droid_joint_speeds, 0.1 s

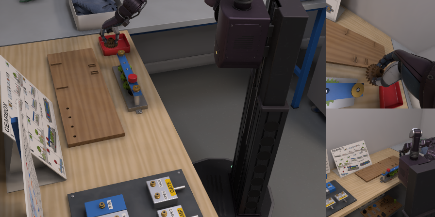R joints 107 54 -121 109 -125 58 -100, 542 -233 145, 0 0 -100, 98 -20 0, 31, tips 13 16 105, 20 58 105, 5 60 105, -8 36 47, -18 35 43. Torso joints 703. Base. Camera 362 1374 1131, -3 -76 -65, -100 1 3

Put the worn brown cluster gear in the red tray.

[0.17, 0.40, -0.26, -0.25, 0.11, -0.28, -0.28, 0.81, 0.001, 0.011, 0.000, 0.000, 0.000, 0.000, 0.000, -0.010, 0.000, 0.000, 0.000, 0.000, 0.000, 0.000, 0.000, -0.006, 0.000, 0.000, 0.00]
